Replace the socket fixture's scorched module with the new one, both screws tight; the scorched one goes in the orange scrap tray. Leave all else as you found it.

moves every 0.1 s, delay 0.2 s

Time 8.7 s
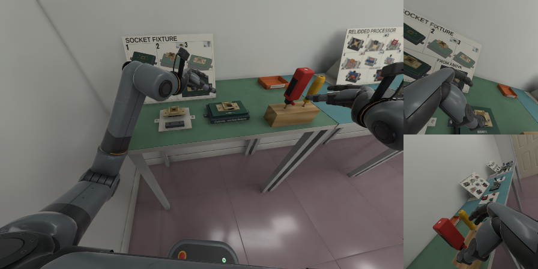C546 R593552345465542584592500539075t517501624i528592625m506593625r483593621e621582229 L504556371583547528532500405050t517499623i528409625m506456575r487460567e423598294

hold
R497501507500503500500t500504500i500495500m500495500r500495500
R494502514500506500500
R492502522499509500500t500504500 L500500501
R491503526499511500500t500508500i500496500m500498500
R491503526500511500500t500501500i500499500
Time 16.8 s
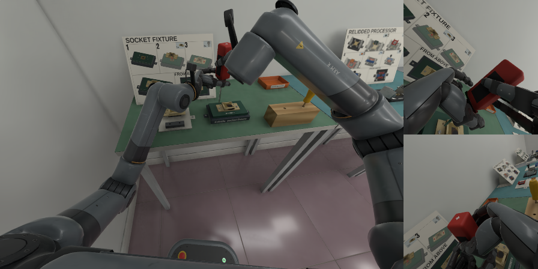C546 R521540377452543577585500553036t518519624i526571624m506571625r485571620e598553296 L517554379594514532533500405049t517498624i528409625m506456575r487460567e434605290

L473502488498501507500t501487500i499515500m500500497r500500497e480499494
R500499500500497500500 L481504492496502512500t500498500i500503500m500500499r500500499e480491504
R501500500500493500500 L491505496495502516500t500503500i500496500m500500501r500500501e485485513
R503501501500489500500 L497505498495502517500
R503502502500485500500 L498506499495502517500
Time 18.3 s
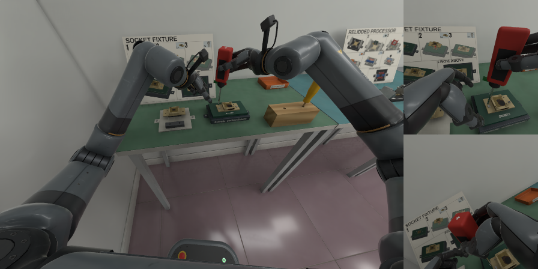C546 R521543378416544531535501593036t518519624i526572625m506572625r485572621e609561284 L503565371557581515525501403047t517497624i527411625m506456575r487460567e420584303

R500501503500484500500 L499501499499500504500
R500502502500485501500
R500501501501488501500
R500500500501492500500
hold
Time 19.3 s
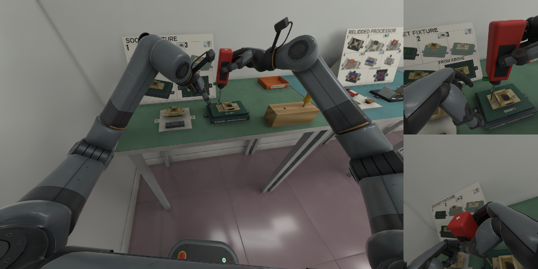C546 R521544379409542500501502600036t518519623i526572625m506572625r485572621e603569288 L502566371549586512524500403047t517497624i527411625m506456575r487460567e421579306

hold
hold
R503499498501500499500
R505499497501500498500
hold
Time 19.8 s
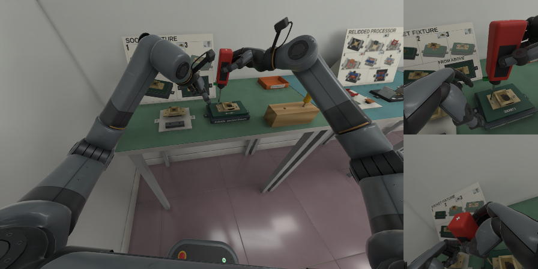C546 R521544379410543500501501600036t517519623i526571625m506572625r485572621e603569288 L502566371549586512524500403047t517497624i527411625m506456575r487460567e421579306

R501499499500500499500
hold
hold
hold
hold
hold
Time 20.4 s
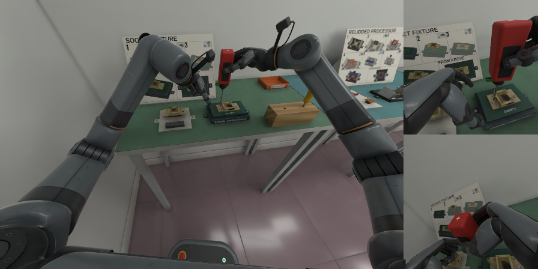C546 R522544379411545500501501600036t517519623i526571625m506572625r485572621e604568287 L502566371549586512524500403047t517497624i527411625m506456575r487460567e421579306

hold
R500498499
Rt504535489
hold
R500499499
hold
R500501499
R499503499
R499506499
R499508499
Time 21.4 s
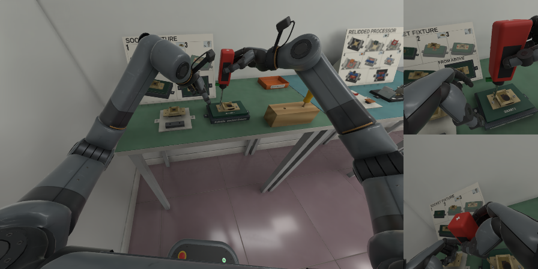C546 R522544378410545500501501600036t517519624i526571625m506572625r485572621e604568287 L502566371549586512524500403047t517497624i527411625m506456575r487460567e421579306

R500509499
R500510499
R500511500
R499511501
hold
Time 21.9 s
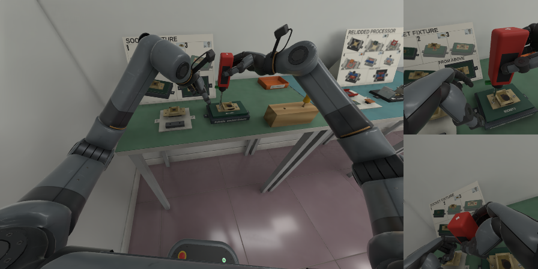C545 R522547378410544501501500600036t518519624i526571625m506572625r485572621e604570287 L502566371549586512524501403047t517497624i527411625m506456575r487460567e421579307

R498510502
hold
R498510502
R498510502
R498510502
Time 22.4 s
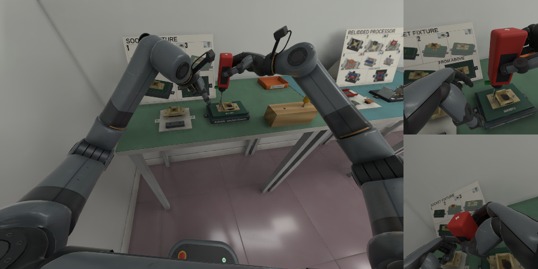C545 R522547378410544501501499600036t518519624i526571625m506572625r485572621e604571287 L502566371549586513524501403047t517497624i527411625m506456575r487460567e421579307

hold
R498510502
hold
R498510502
R498510501
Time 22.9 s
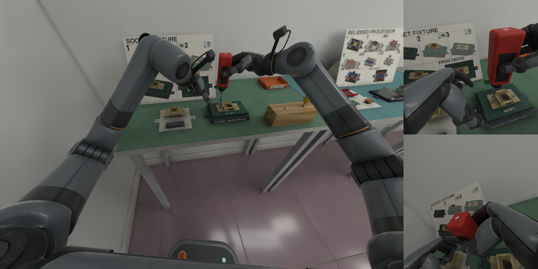C545 R521547379410544501501499600036t518519624i526571625m506572625r485571621e604570287 L502566371549586513524501403047t517497624i527411625m506456575r487460567e421579307

hold
hold
R499510502
Rt501535489r500496499
hold
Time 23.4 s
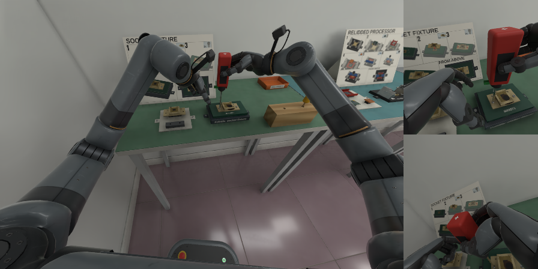C545 R521547379410544501501499600036t518519624i526571625m506572624r485571621e604570287 L502566371549586513524501403047t517497624i527411625m506456575r487460567e421579307

hold
hold
hold
hold
hold
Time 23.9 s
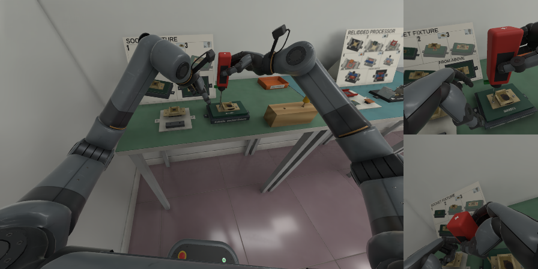C545 R521547379410544501501499600036t518519624i526571625m506572624r485571620e604570287 L502566371549586513524501403047t517497624i527411625m506456575r487460567e421579307

hold
R499511502
hold
Rt500535489r500497500
hold
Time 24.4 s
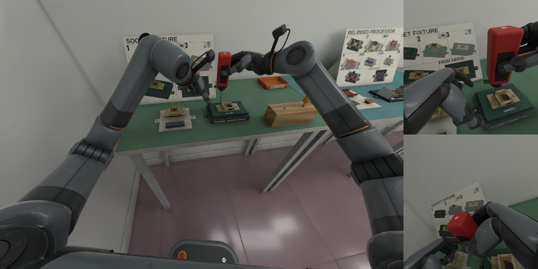C545 R521546379410544501501499600036t518519624i526571625m506572624r485571620e604570288 L502566371549586513524501403047t517497624i527411625m506456575r487460567e421579307

R500511502
hold
R500511502
hold
hold
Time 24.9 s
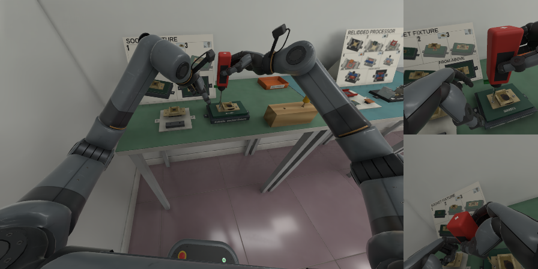C545 R521546379410544501501499600036t518519624i526571625m506572624r485572621e604570288 L502566371549586513524501403047t517497624i527411625m506456575r487460567e421579307

hold
R500510502
hold
hold
R500509502
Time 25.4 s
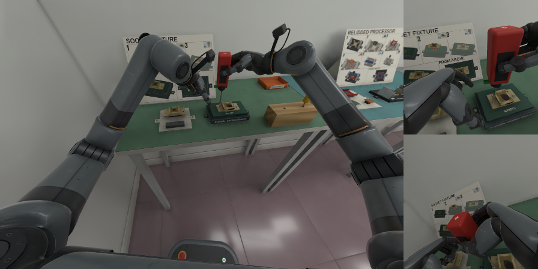C545 R521546379410544501501499600036t518519624i526571625m506572624r485572621e604570288 L502566371549586513524501403047t517497624i527411625m506456575r487460567e421579307

R500507501
R500504501
R500501501
R500499501
R500498500
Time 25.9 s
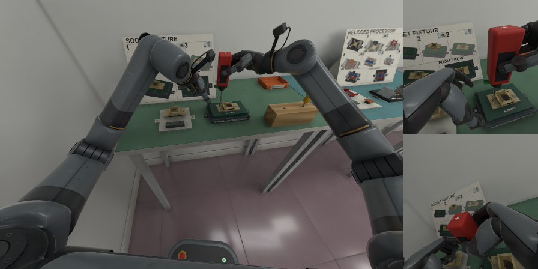C545 R521546378410544501501500600036t517519624i526571625m506572624r485572621e604569287 L502566371549586512524501403047t517497624i527411625m506456575r487460567e421579306

R500496500
R500494500t502535489r500495499
R500491500
R505490501
R514491502
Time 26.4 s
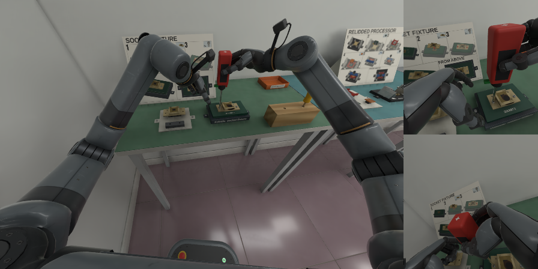C546 R521545378411545500501501600036t515519623i526571625m506572625r485573621e604568288 L502566371549586512524500403047t517497624i527411625m506456575r487460567e421579306

R525494504
R535497506
R537499506
R530501505t505535489i499482495r500494499
R519504503
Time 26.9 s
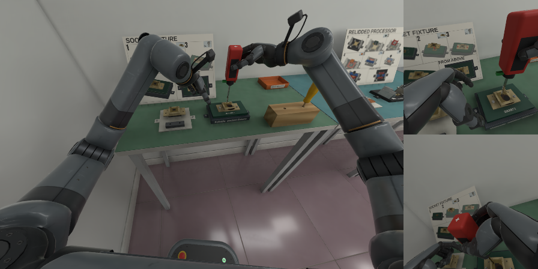C546 R531541380410545500501501600036t515519623i526571625m506572625r485573621e605567286 L502566371549586512524500403047t517497624i527411625m506456575r487460567e421579306

R508508501
R502508500
hold
hold
R500499499
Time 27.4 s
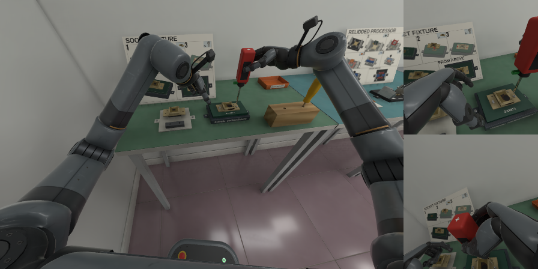C546 R540544382410545500501501600036t515519623i526571625m506572625r485573621e607569284 L502566371549586512524500403047t517497624i527411625m506456575r487460567e421579306

Rt506535489r500494499
hold
hold
R502498498499500500500
R503498497498500501500
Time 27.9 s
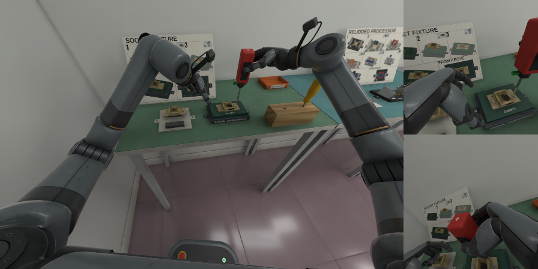C546 R540545382410545500501501600036t516519624i526571625m506572625r485572621e607569284 L502566371549586512524500403047t517497624i527411625m506456575r487460567e421579306

R502498498498500501500
hold
hold
hold
hold
R499502500
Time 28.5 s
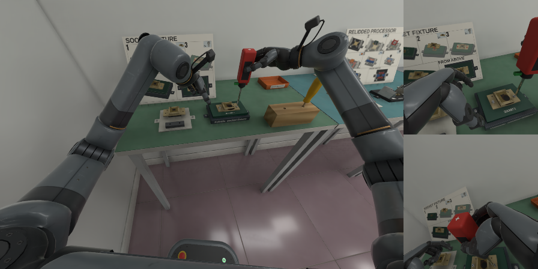C546 R541544381410544499501503600036t517519624i526571625m506572625r485572621e607568284 L502566371549586512524500403047t517497624i527411625m506456575r487460567e421579306

R499504502
R500507502
R500508500
R500509499
R500512500
hold
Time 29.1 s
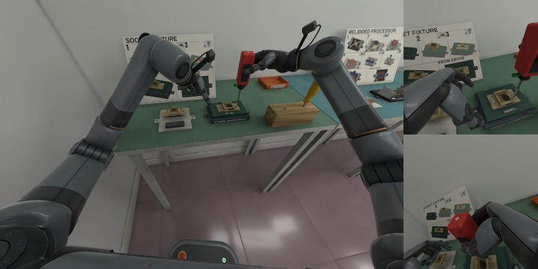C546 R541547382410543499501503600036t517519624i526571625m506572625r485572621e607570284 L502566371549586512524500403047t517497624i527411625m506456575r487460567e421579306

hold
hold
hold
hold
hold
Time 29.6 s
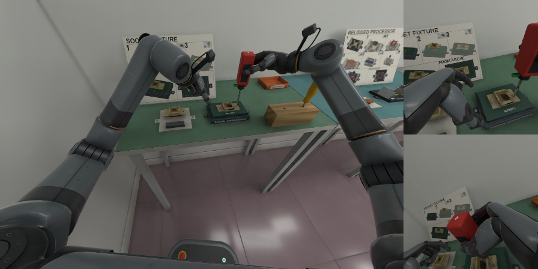C545 R541547382410543500501501600036t518519624i526571625m506571624r485571621e607571284 L502566371549586513524501403047t517497624i527411625m506456575r487460567e421579307

hold
hold
hold
hold
hold
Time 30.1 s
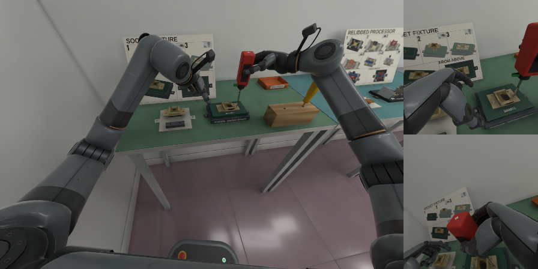C545 R541547382410543500501501600036t518519624i526571625m506571624r485571621e607571284 L502566371549586513524501403047t517497624i527411625m506456575r487460567e421579307

hold
hold
R499512502t502536488i498480494
hold
R500511501
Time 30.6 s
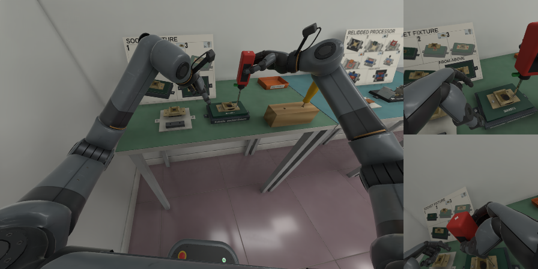C545 R541547382410543500501501600036t518519624i526571625m506571624r485571621e607571284 L502566371549586513524501403047t517497624i527411625m506456575r487460567e421579307

R500511501
hold
hold
hold
R499511501
